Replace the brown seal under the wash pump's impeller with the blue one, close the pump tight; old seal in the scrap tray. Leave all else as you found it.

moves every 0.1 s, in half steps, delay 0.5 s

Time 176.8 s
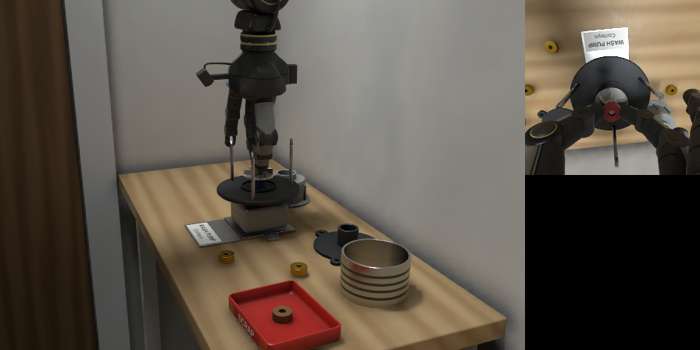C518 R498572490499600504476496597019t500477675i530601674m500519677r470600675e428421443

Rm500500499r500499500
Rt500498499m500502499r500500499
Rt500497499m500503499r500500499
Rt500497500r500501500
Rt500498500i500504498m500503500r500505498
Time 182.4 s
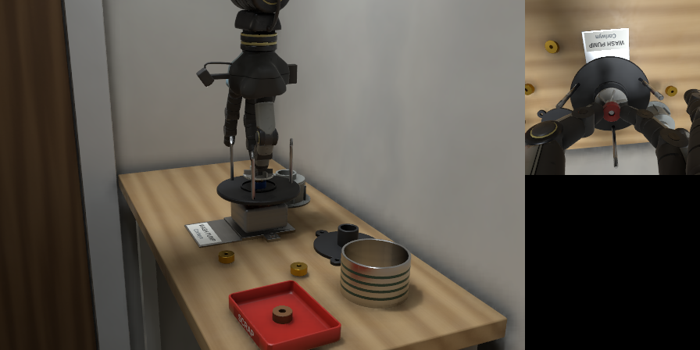C518 R498572490499600504475496597019t500477675i530601674m500519678r470600674e429421443

hold
R500498500t500522491m500467484
R500496500t500510496m500484494
Rt500499500m500499500
Rm500501500
hold
Rt500500499
Rt500499499m500501499
Rt500494500i500506497m500506500r500506497
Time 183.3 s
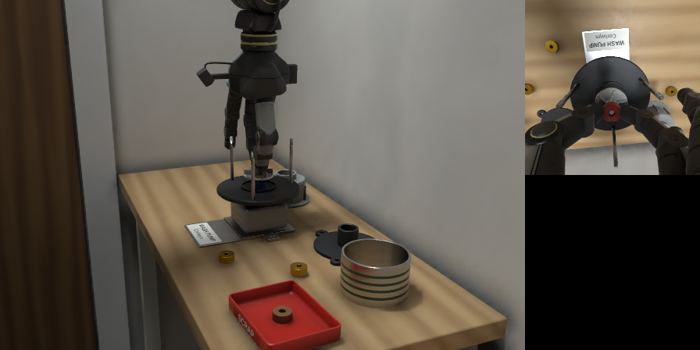C518 R498572490499600504475496597019t500476675i530595676m500519678r470594676e429421443

Rt500493500i500516491m500508499r500518491
Rt500495501i500517491m500506500r500520489
R500492502t500498500i500516490m500502500r500519488
R501464506500498500500t500497500i500514490m500503500r500512491
R507438519500496500500t500494500i500512491m500506500r500510492
R517434545500496500500t500490500i500509493m500510500r500506494
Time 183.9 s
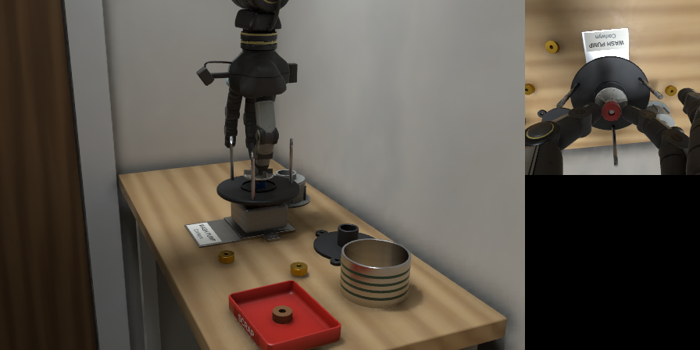C518 R498571490499600504475496597029t500472675i530597675m500524678r470597675e428421443

R528446574500494500500t500489500m500511500r500504496
R536468591500492500500t500488500m500512500
R539492596500492500500t500488500i500501499m500512500
R537524593500494500500t500487500i500502498m500512500
R531552584500494500500t500489500m500511500
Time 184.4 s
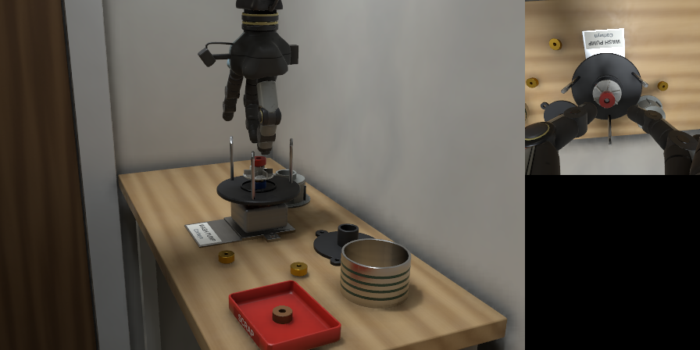C518 R498564492499600504474496596040t500466676i530620661m500530678r470620661e425419441

R522576562500492500500m500507500
R516592539502492498500
R507592517i500503497
R501576504502498498500
R498542498
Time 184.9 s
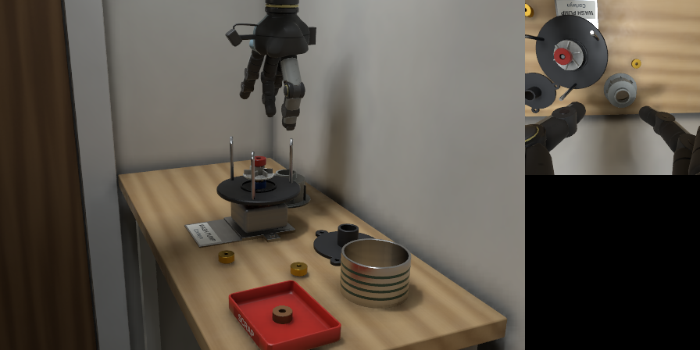C518 R508560518498600503467496594077t500449676i530623659m500549678r470624657e433426451

R498514498
hold
hold
R500522500
R500544500
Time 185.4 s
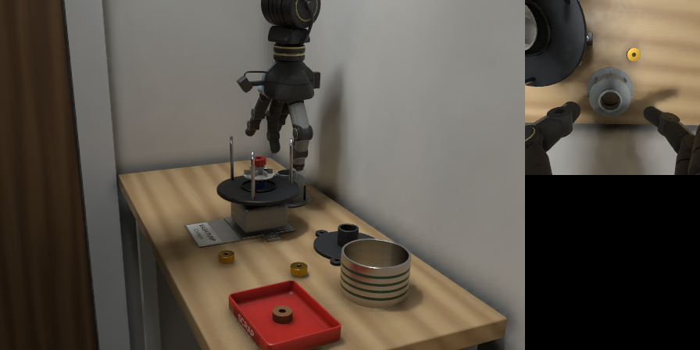C518 R511581525498600503463496593087t500443676i530622659m500554678r470624657e445438462

R500552500
R500542498
R498522498
hold
R500500500
